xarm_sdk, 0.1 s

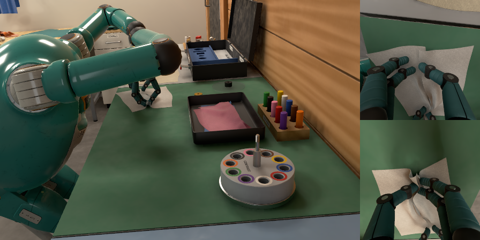R 357 91 15, -1 1 -100, -100 3 2, 0, tips 0 -12 143, 12 7 142, -12 0 145. L 342 258 16, -2 0 -100, 100 -3 -2, 11, tips 0 5 143, 12 -30 146, -12 -16 145. Base. Camera 381 -1054 433, 8 91 -40, 99 -11 -7
right.set_servo_cartesian([357.3, 90.7, 15.1, 179.1, 0.8, -92.0])
right.set_gripper_position(0)
right.move_thumb(0.0, -12.4, 142.6)
right.move_index(11.5, 7.0, 142.5)
right.move_middle(-11.5, 0.4, 145.1)
left.set_servo_cartesian([342.1, 258.3, 15.8, -178.6, -0.1, 88.0])
left.set_gripper_position(77)
left.move_thumb(0.0, 5.4, 142.7)
left.move_index(11.5, -30.2, 146.0)
left.move_middle(-11.5, -16.0, 145.0)
base.move(0.0, 0.0, 0.0)

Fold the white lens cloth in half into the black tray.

right.set_servo_cartesian([359.4, 90.1, 11.8, 179.2, 0.5, -92.2])
right.move_thumb(0.0, 9.6, 130.6)
right.move_index(11.5, -4.7, 136.9)
right.move_middle(-11.5, -21.6, 133.0)
left.set_servo_cartesian([345.2, 258.5, 14.8, -179.3, 0.1, 87.7])
left.set_gripper_position(52)
left.move_thumb(0.0, 7.4, 142.7)
left.move_index(11.5, -21.4, 145.1)
left.move_middle(-11.5, -16.0, 146.0)
